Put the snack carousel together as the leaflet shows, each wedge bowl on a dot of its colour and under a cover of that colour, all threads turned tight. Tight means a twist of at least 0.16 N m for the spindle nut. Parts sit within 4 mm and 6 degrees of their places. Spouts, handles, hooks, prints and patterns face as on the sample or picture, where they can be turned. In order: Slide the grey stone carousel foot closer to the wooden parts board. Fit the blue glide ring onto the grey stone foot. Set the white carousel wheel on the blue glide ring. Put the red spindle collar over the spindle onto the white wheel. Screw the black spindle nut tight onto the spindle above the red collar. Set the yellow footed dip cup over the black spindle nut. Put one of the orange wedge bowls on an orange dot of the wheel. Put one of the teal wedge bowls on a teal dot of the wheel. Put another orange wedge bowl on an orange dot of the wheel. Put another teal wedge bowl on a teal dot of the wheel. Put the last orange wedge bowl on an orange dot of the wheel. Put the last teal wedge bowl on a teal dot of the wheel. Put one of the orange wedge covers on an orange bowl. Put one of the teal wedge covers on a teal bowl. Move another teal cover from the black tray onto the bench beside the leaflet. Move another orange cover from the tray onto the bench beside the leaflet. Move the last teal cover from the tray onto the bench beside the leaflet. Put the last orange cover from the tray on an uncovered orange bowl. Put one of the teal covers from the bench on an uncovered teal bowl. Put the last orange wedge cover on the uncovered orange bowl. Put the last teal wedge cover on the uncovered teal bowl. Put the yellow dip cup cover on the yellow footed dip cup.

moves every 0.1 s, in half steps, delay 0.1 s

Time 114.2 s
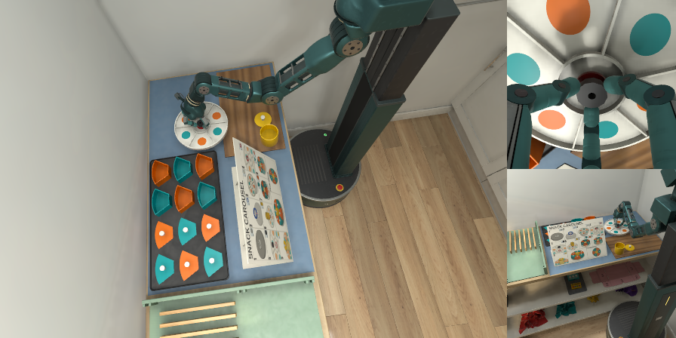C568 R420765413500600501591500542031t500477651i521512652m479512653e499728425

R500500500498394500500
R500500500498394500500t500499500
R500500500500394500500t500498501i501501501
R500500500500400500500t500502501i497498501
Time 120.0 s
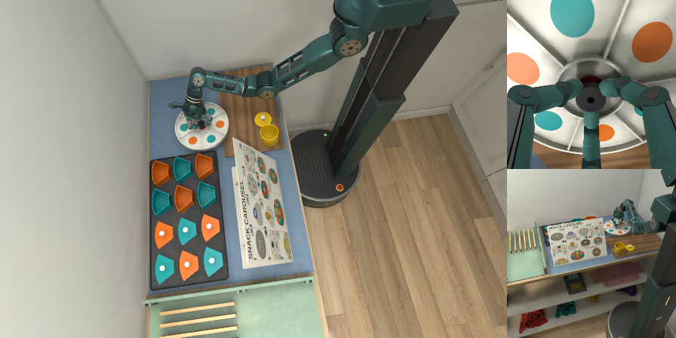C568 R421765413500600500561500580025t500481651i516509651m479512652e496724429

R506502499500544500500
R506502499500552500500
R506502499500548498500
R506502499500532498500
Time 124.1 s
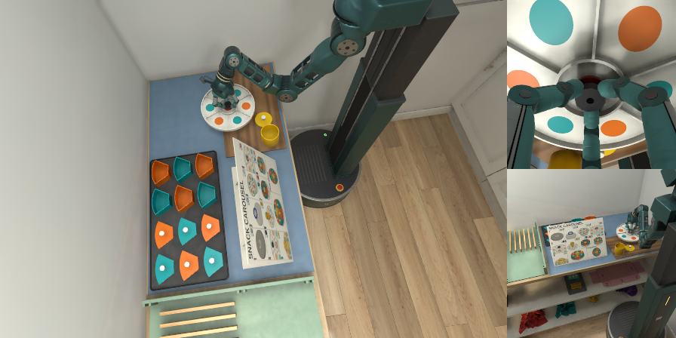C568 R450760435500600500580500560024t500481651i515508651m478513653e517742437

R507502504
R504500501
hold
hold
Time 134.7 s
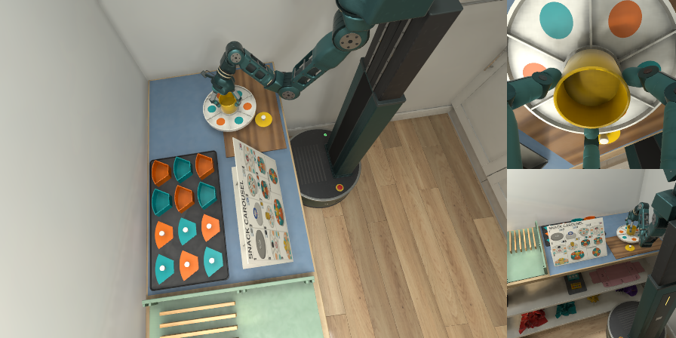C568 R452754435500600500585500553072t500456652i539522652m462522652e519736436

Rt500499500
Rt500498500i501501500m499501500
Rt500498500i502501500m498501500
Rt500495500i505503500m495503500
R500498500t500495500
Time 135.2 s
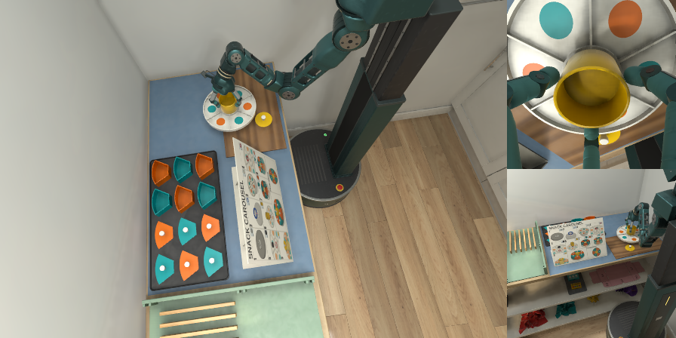C568 R452754435500600500585500553077t500453652i541524652m459523652e519736436

R500494500
R500482500
R499468496500498502500
R492448480502492502500
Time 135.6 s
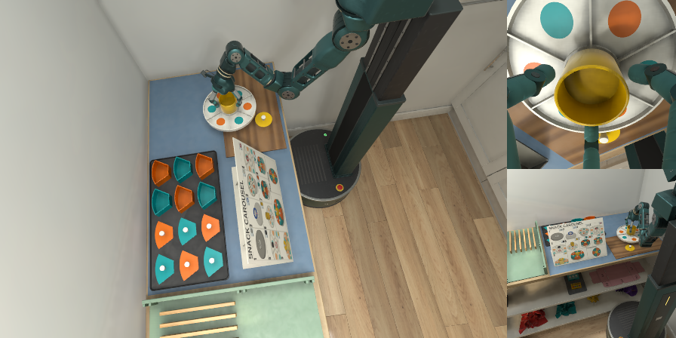C568 R452752435500600500585500553087t500449652i545526652m455526652e518736436

R482438458501484504500t500503500i497499500m503499500
R472458429502474509500t500509500i493496500m507496500
R465492409504468511500t500512500i489494500m510494500
R462514398504466511500t500511500i490494500m510494500
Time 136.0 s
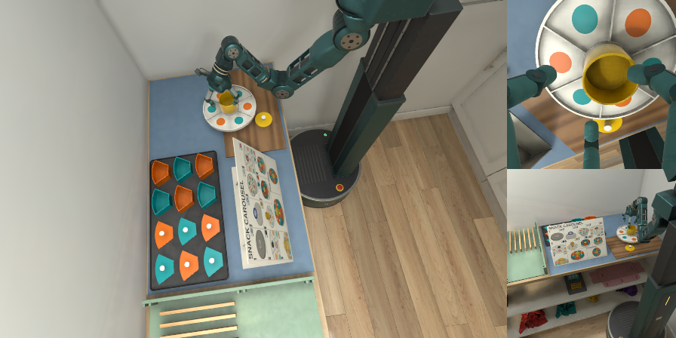C568 R448742426496600501579503562080t500452652i542525652m458524652e511732434

R460520396503466513500t500511500i490494500m510494500
R460524398501466515500t500511500i490494500m510494500
R459524400501466515500t500511500i490494500m510494500
R459524400501468515500t500511500i490494500m510494500
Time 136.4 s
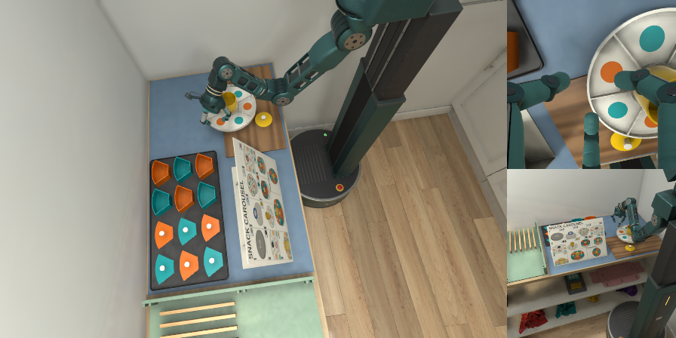C568 R440746405487599502560507579051t500467652i530517652m470517652e510731424

R460524398501470515500t500501500i498499499m502499499
R460524398501472515500t500505498i493496497m508496497
R460524398501472515500t500503500i497498500m504498500
R459526400499472514500t500503501i498499501m502499501
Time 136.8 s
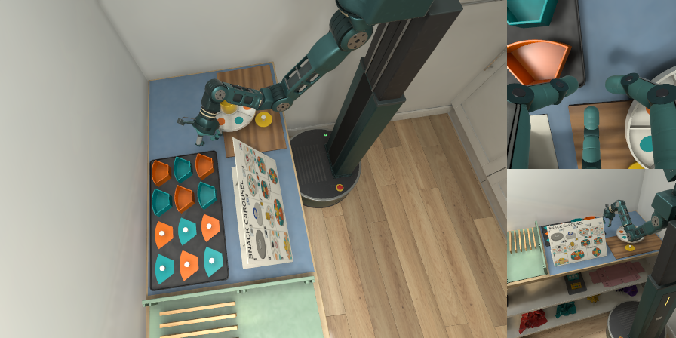C568 R431751384477597500541510591033t500475652i522513651m478512651e507727416

R460526404499474514500i499499502m501500502
R466530418500480512500t500503499i496498499m505497498
R473532433500484510500t500501500i499499500m501499500
R484530460499490506500
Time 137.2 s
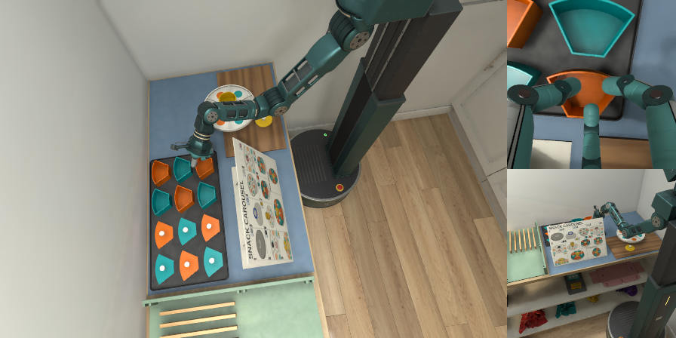C568 R423756364469595495523512597026t500479652i518511652m482510652e504722407

R491524482499494504500m498501501
R496516497
hold
hold
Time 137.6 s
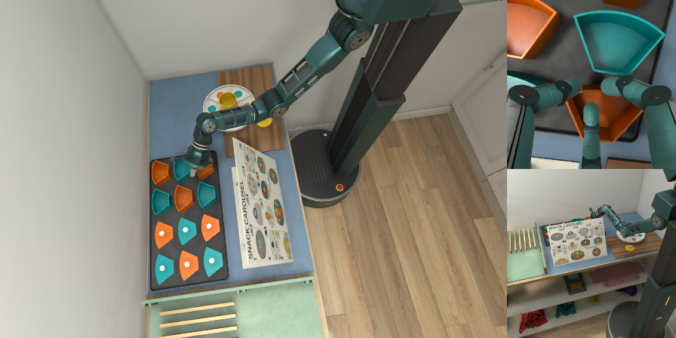C568 R421761358467594494517512598025t500479652i518510652m482510652e503720405

hold
R500508502
R500518502500502500500
R500526502
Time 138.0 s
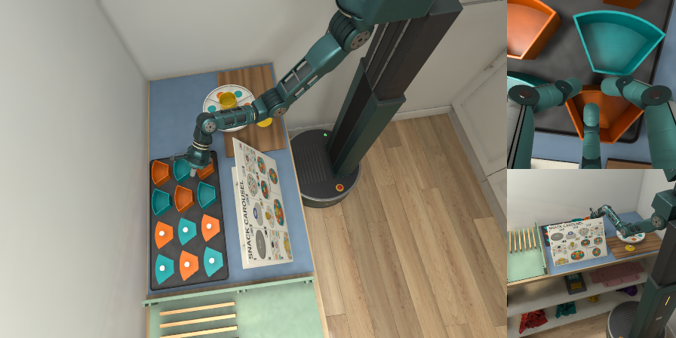C568 R420762358466594494517513598025t500479652i518510652m482510652e503720405

R500526500t500503500i498499500m502499500
R500522500t500505500i496498500m504498500
R500518500t500505500
Rt500505500i496498500m504498500
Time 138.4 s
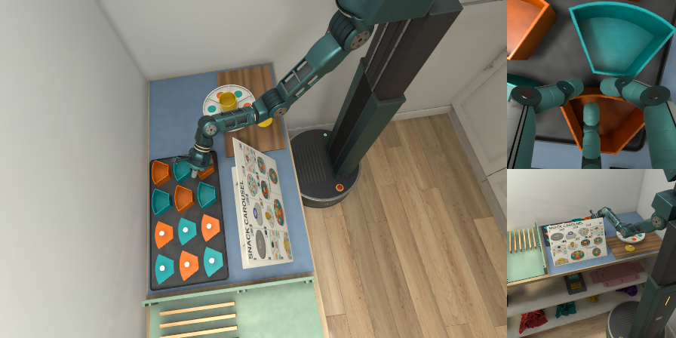C568 R420767358467594494518513598021t500482652i517510652m483510652e503720405

Rt500505500i496498500m504498500
Rt500505500i496498500m504498500
Rt500505500i496498500m504498500
Rt500505500i496498500m504497500
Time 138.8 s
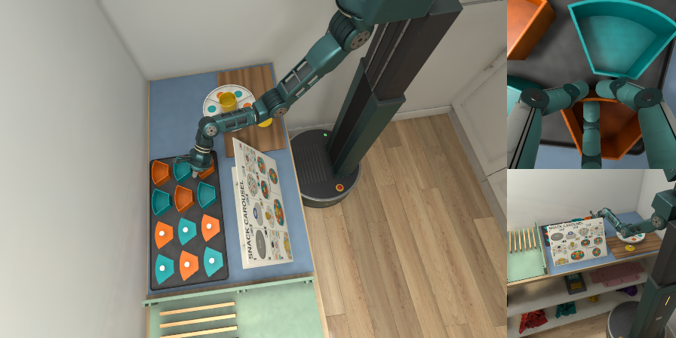C568 R420768358466594494518513598010t500488653i512507652m488507652e503720405

Rt500500499i496498500m501500500
Rt500499499i496498500
Rt500504498i497498498m505497497
Rt500511496i491495494m513492493
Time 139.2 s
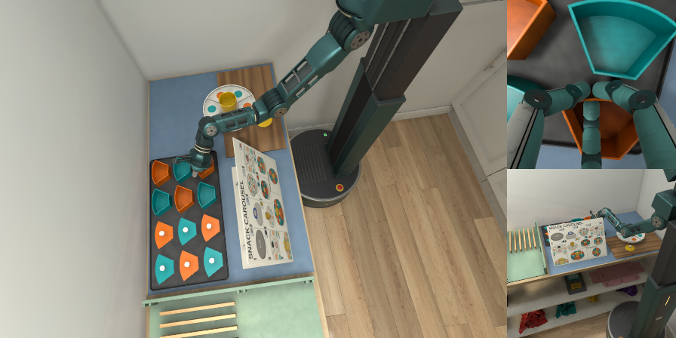C568 R420768358466594494518513598006t500489652i509505653m488507653e503720405

Rt500516492i483490488m520489488
R500498500t500516491i481489487m522487486
R500484500i482490487
R500466502i484491488m521488486
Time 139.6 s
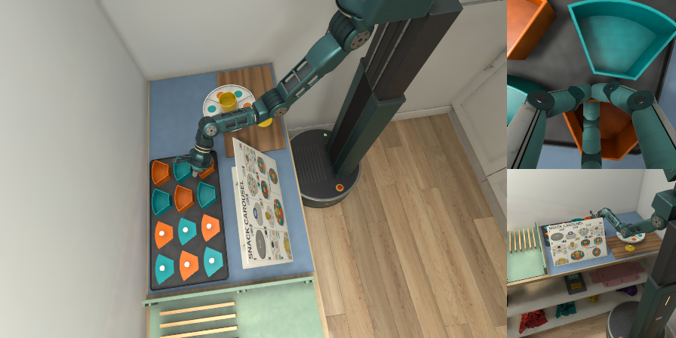C568 R420768358467594494518513598001t500493652i506504651m490506652e503720405

R500438510498502500500t500515491
R501420525498508498500i483490488
R504420552499516494500
R507434577500522490500
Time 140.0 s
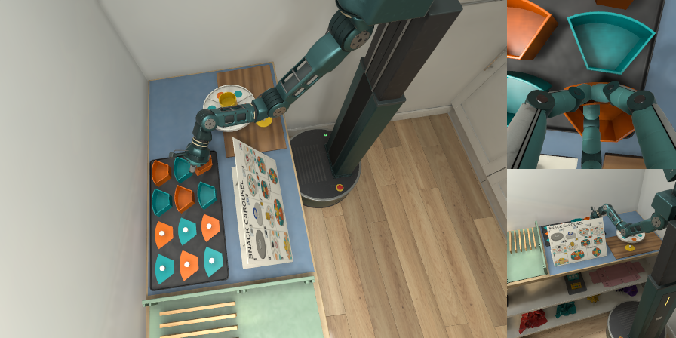C568 R420757361467594494520513597000t500493651i506503651m490506652e502720406

R509450596500528488500i484491488
R510462602500532488500
R509468606499534485500t500514492
R509468606499534485500
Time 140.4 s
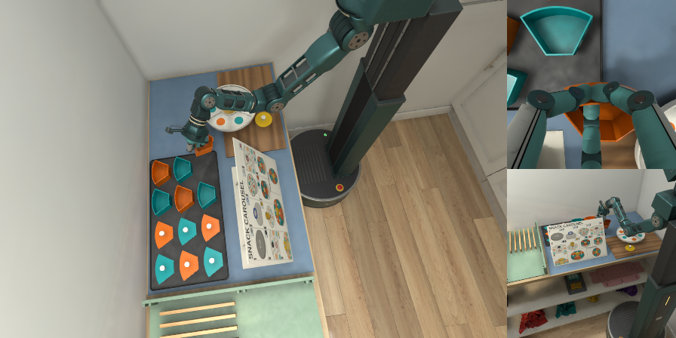C568 R422745379473596499539512591000t500493651i506503650m490505652e501721412

R509468606501534486500
R507468604500534488500
R507468604500534488500
R507468604498534487500
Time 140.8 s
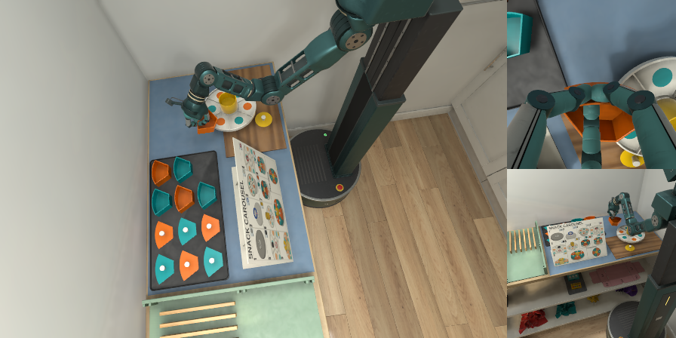C568 R425739401483598504561508579000t500493651i506503650m490505652e499721421

R507468604498536487500
R507468606498536487500
R507468604498536487500
R510470602498536487500
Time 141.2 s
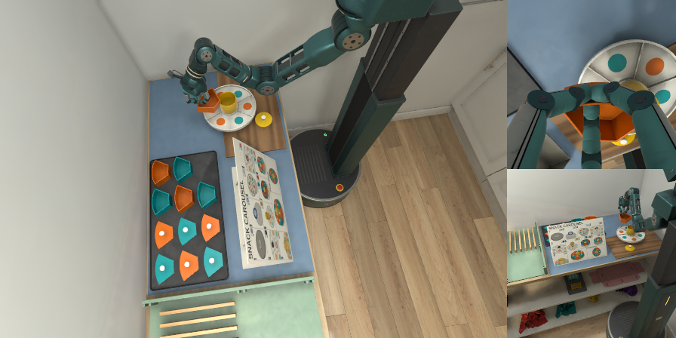C568 R426732423493600505580503560000t500493651i506503650m490505652e495717431

R508472602498536487500
R508480600498536487500
R508510593500532488500
R506544579500528490500
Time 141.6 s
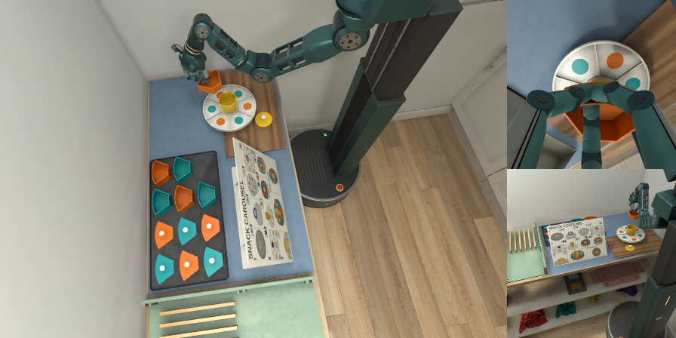C568 R429727445503600504593496537000t500493651i506503650m490505652e492712441

R505580554499520494500
R504596529498512498500
R504594511500506498500
R505580503
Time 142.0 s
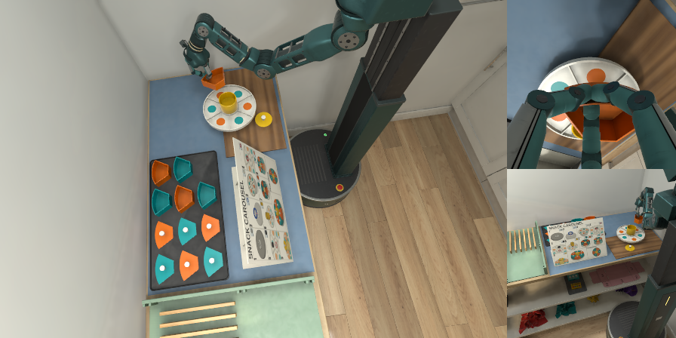C568 R430741457509600502597491523000t500493651i506503650m490505652e496716446

R504556501
R502534500
R500514500
hold
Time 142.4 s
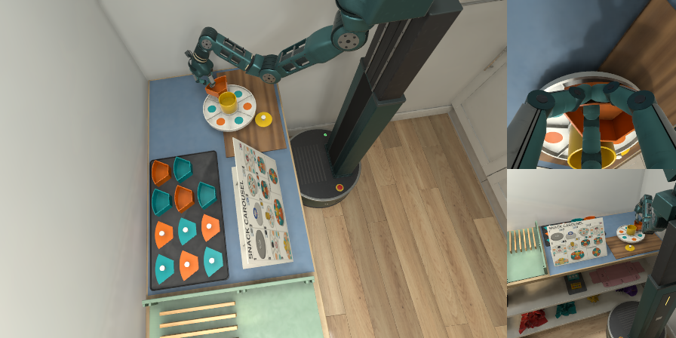C568 R431754457510599502597490522000t500493651i506503650m490505652e501721445

hold
R501504496503502505500
R504510493504506509500
R506512493502506509500
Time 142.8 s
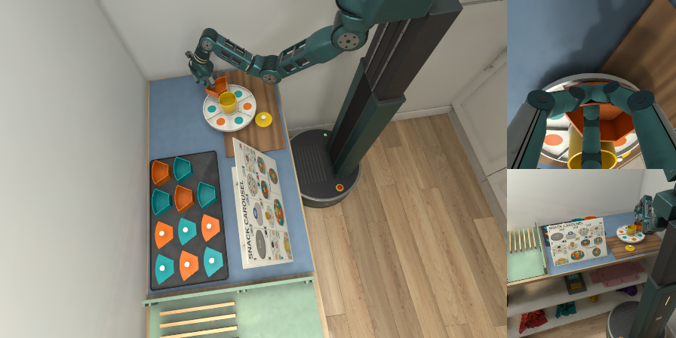C568 R430754457508600503597491521000t500493651i506503650m490505652e501722445

R503510495502504509500
R504506493
R506504491
R503504495496500497500
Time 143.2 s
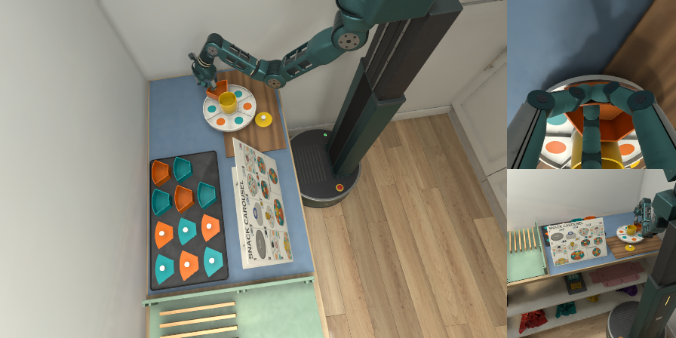C568 R431757456503600504598496518000t500493651i506503650m490505652e505726443

R500508500493500494500
R497512505491500494500
R494514507489500494500
R497510504
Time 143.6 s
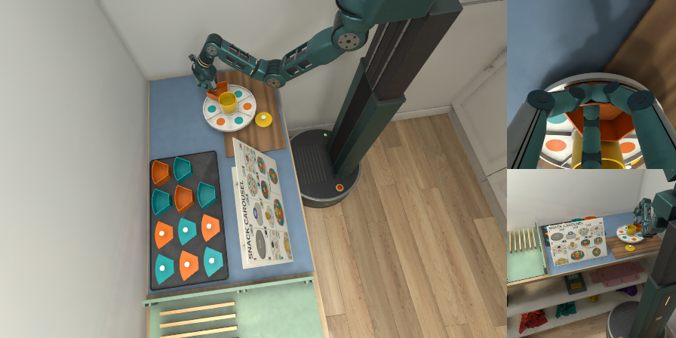C568 R431758455506600501598494518000t500493651i506503650m490505652e505725444

hold
hold
hold
R500500500
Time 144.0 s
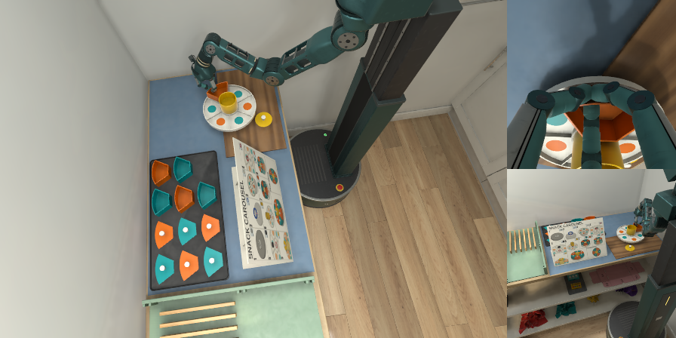C568 R431760456507600497598493518000t500493651i506503650m490505652e504724445

Ri484491489
Rt500508495i490494493m514492490
R500502500t500497499i501501499m503498497
Rt500489501i509505502m495503500
Ri510506502m494504500
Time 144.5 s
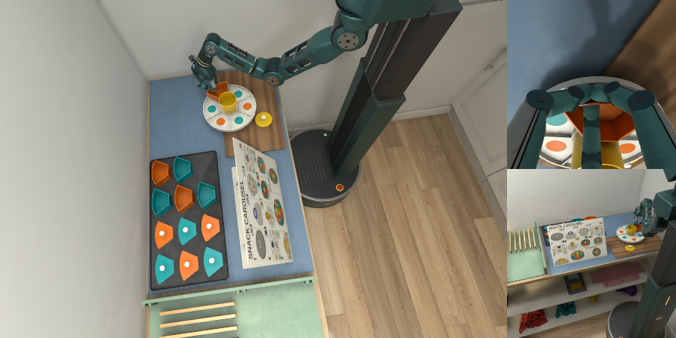C568 R431760456507600497598493518001t500492651i506504650m490506652e504724445

R500496500t500492502i510506503m494504501
R500492500t500497501i504502501m497502501
R500482500
R501470494
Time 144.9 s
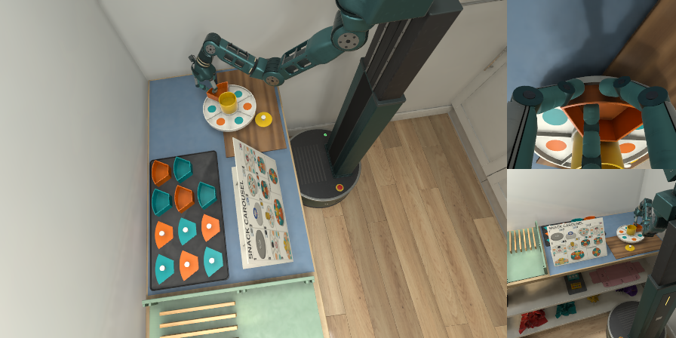C568 R431759456507600497598493518021t500482653i517510653m484509653e504724445

R499458467498492502500
R495454434497484505500t500498500i501501500m498501500
R495462405496476507500t500496500i503502500m497502500
R495478393494472509500
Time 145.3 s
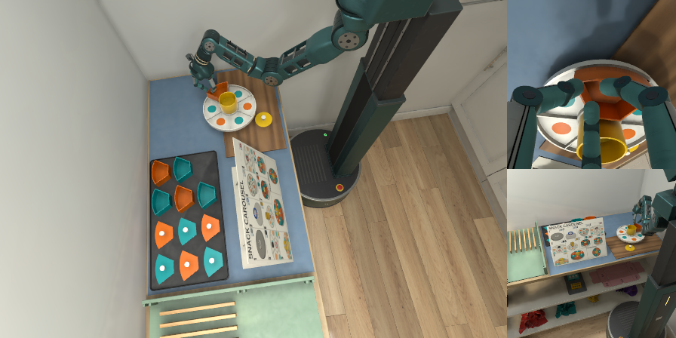C568 R431752449505600496597496524022t500481653i517510653m483510653e502723443

R496488389492470509500
R496490389492472509500
R494488389492472511500
R494488389492472511500
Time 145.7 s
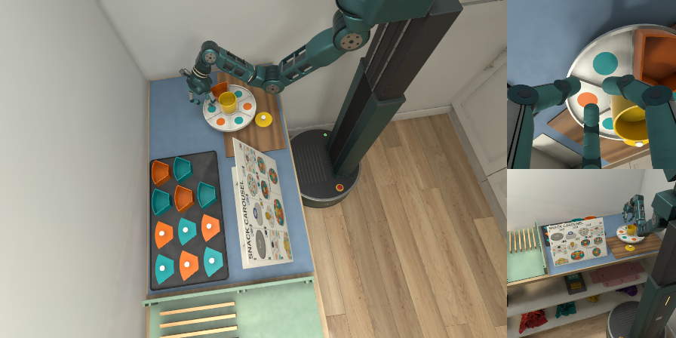C568 R429748426500600493590503543028t500478653i519511653m481511653e502724434

R494490391492472509500
R494490391492474509500
R494490391490474508500
R494488389490474508500
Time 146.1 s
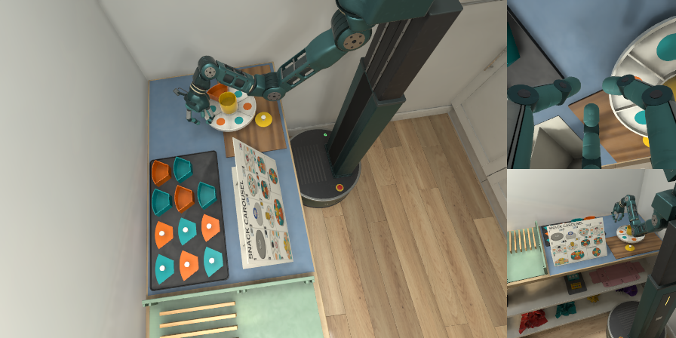C568 R428746403495599487579511560028t500478653i520511653m481511653e502724426

R494488391490474508500
R494488391490474508500
R494490391490476508500
R494490391490478508500
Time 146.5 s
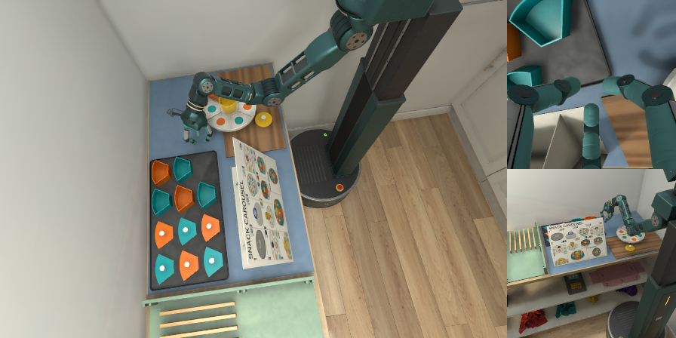C568 R427743380493598480566520573028t500478653i520511653m481511653e500721417

R494490389491478506500
R494488391489478506500
R494488391489478506500
R495490395489480506500
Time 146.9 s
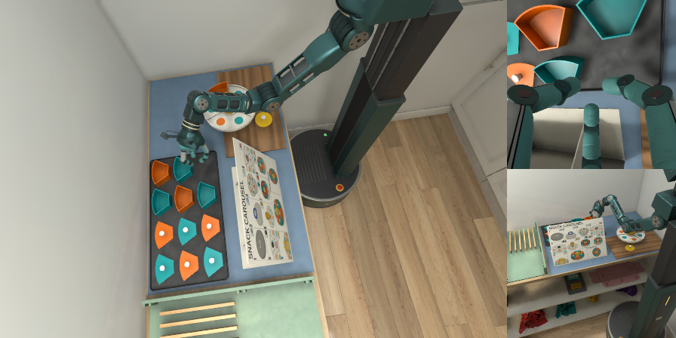C568 R425741356493596472552528581028t500478653i520511653m481511653e497714407

R495490405491482506500
R496492422493486507500
R497494446493492505500
R499496467496496501500
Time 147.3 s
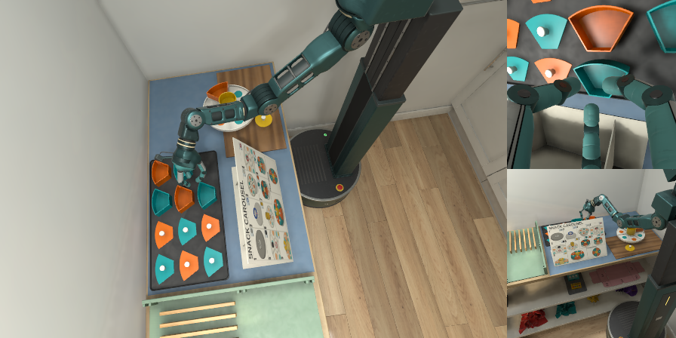C568 R424739336493594465540535585028t500478653i520511653m481511653e494705399

R499498485498498502500
hold
hold
hold
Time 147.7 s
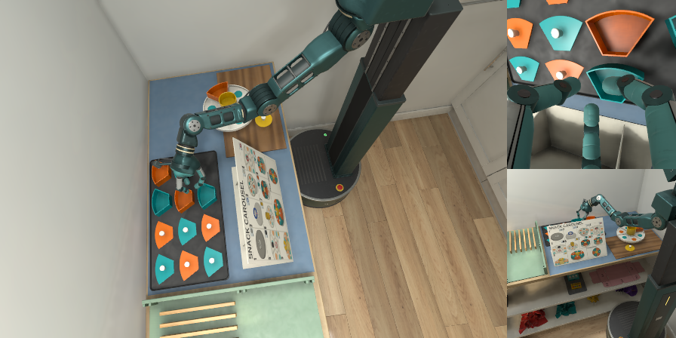C568 R424739331493593463538537585028t500478653i520511653m481511653e493703397

R500502502
R500510502e500508502
R500524500e498522500
R500540500e500536500
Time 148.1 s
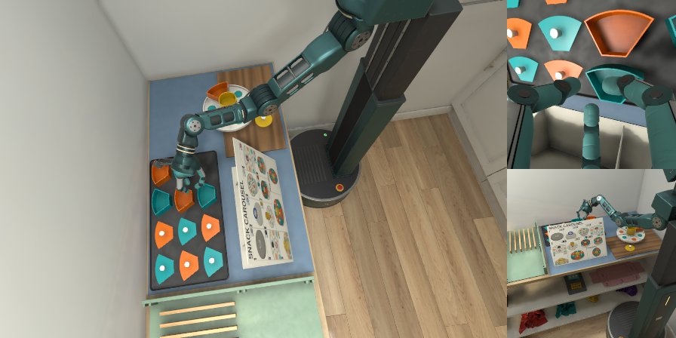C568 R424740331492593463538537585028t500478653i520511653m481511653e493703397

R500550500e500542500
R500548500e500540500
R500542500e500538500
R500532500e498536500
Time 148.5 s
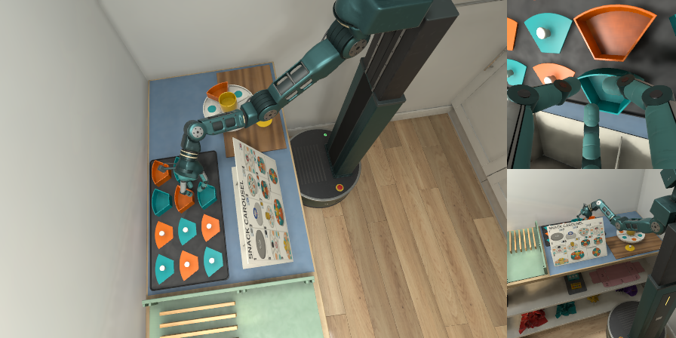C568 R424750331493593463538537585028t500478653i520511653m481511653e493711397

R500534500e498538500
R500536500e498540500
R500540500e498540500
R500536500e498538500
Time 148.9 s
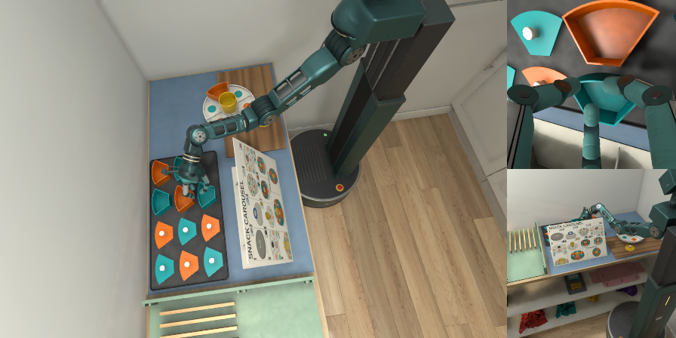C568 R424758331493593463538537585028t500478653i520511653m481511653e493720397

R500524500e498534500
hold
R500500500
hold
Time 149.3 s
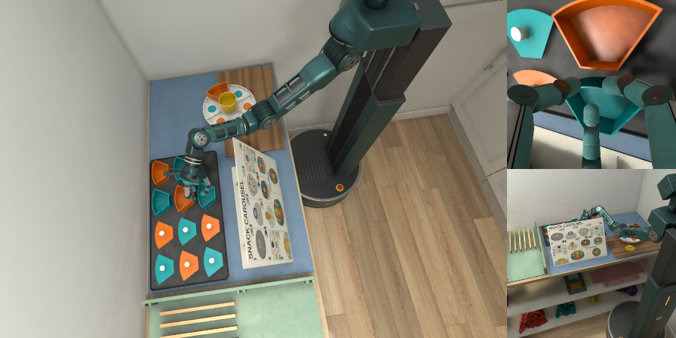C568 R424762331492593463538537585028t500478653i520511653m481511653e493726397

hold
hold
R500512502
R500520502
R500528502500498498500
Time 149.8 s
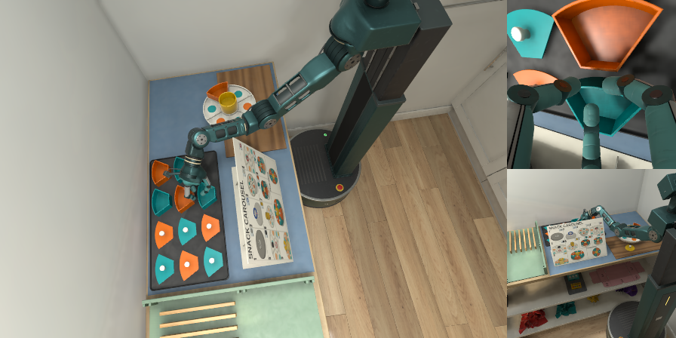C568 R424762331492593463538537585028t500478653i520511653m481511653e493726397

R500528500t500504500i497498500m503498500
R500524500t500506500i495497500m505497500
R502520500t500506500m505497500
Rt500506500i495497500m506497500
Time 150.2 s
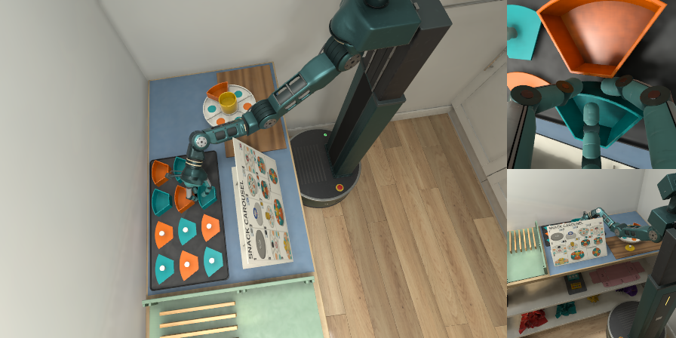C568 R424768332494593463537536585023t500481653i517510653m483510653e493726397

Rt500506500i495497500m506497500
Rt500506499i495497499m506497499
Rt500506499i495497499m506497499
Rt500505500i495497500m506497500
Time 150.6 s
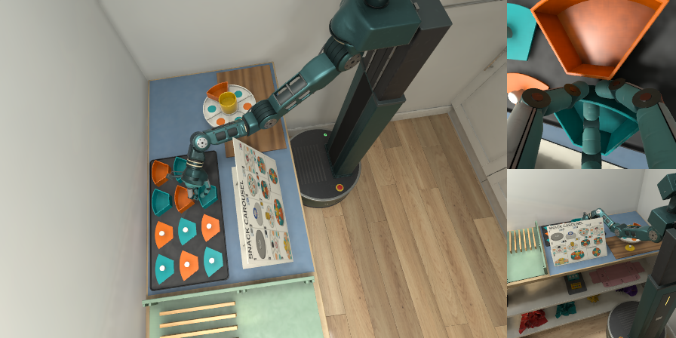C568 R424769332494593463537536585008t500488653i511507653m489506653e493727397

Rt500499500m501500499
Rt500505497i493496496m509495495
Rt500512493i487492490m516491489
Rt500517490i482489486m522487484
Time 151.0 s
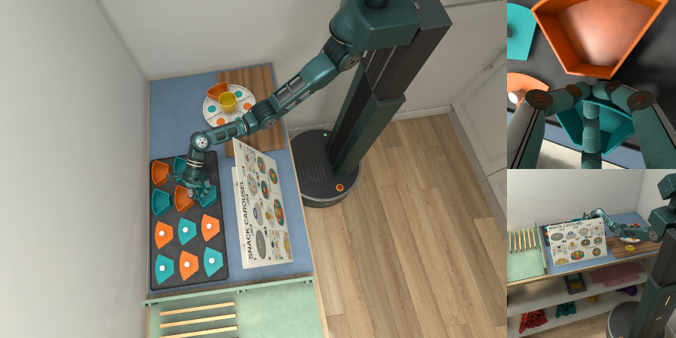C568 R424769332494593463537536585004t500490653i508505653m490506653e493727397

Rt500515491
R500498500t500514492i484491488
R500486500m520488486
R499468504i484491489m520488486
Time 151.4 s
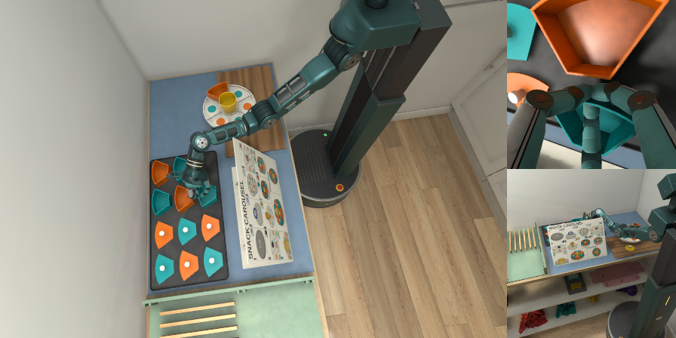C568 R424769332494593463537536585000t500492651i507504651m491505652e493727397

R497450526
R495440554500500498500
R495450583503498496500
R496466599505496497500
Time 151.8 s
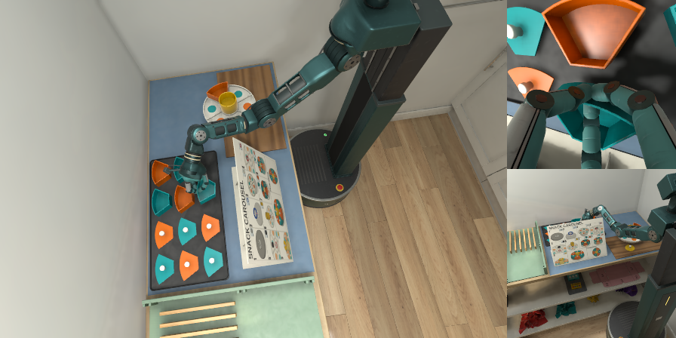C568 R424760337494593463537536585000t500493651i507504651m491505653e493727400

R496480607505498495500
R495482607503498495500
R495484607503498495500i484492489m521487485
R495484607
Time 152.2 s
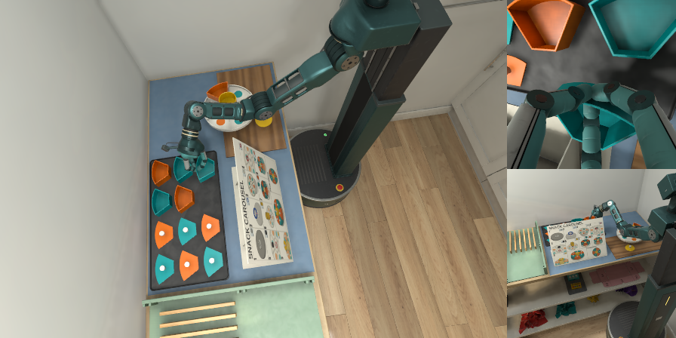C568 R423754358497594466537533587000t500493651i507504651m491505653e490730410

R496484607503500496500
R494482609501500494500
R495482607501500494500t499513493i484492489m521487485
R495484607501500494500t499513493i484492490m521487485
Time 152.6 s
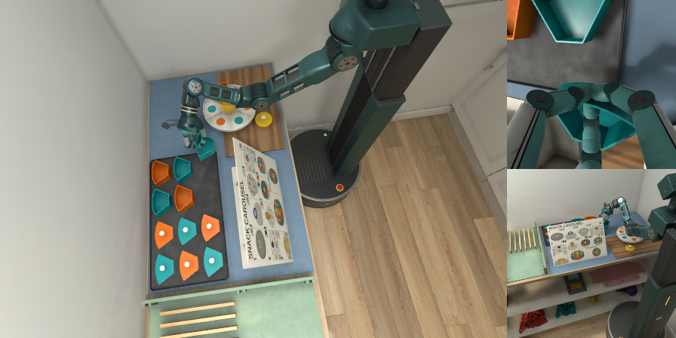C568 R422751381499594467537531587000t500493651i507504651m491505652e488730422

R495484607t499513493i484493490m521487485
R494482609499502496500t499513493i484493490m521487485
R494484609499502496500t499513493i484493490m521487485
R495486607499502494500t499513492i484493489m521486484
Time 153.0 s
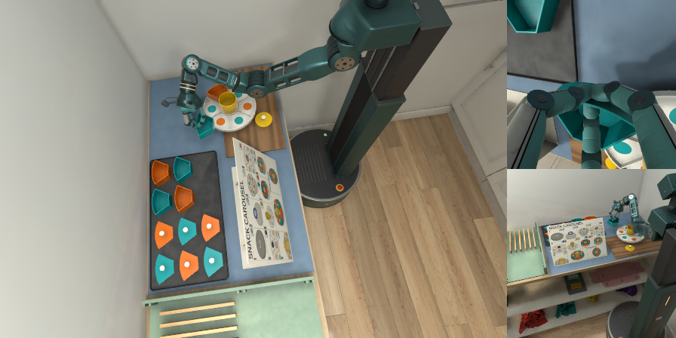C568 R421747404502594467539530587000t500493651i507504651m491505653e486727435

R495494607499502496500t499513492i484493489m521486484
R497506604499502496500t499513492i484493489m521486484
R502528580499502496500t499512493i484493490m521486485
R504542552498502498500t499512493i484493490m521486485
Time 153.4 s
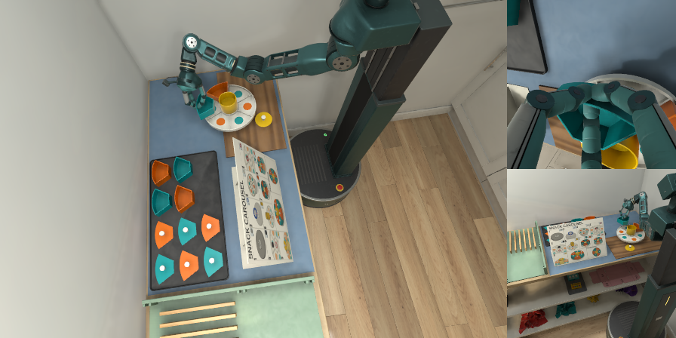C568 R420746426504594465541530586000t500493651i507504651m491505652e485721447

R503544523t499512493i484493490m521486485
R503532507t499512493i484493490m521486485
R502516500t499512493i484494490m521486485
Rt499512493i484494490m521486484
